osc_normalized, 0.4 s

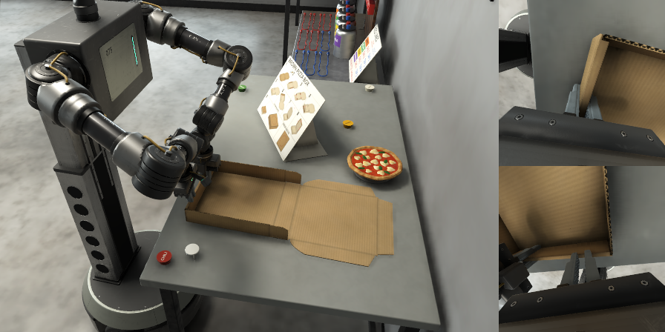R 347 -104 75, 1 24 -97, 0 -97 -24, 12. L 347 48 16, 0 0 -100, 100 -1 0, 9. Base. Camera 781 -1054 1022, -18 76 -62, 97 23 0

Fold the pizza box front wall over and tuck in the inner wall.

[0.000, 0.000, 0.000, 0.000, 0.000, 0.000, 0.77, 0.000, 0.000, 0.008, -0.002, 0.000, -0.007, 0.41, 0.000, 0.000, 0.000]
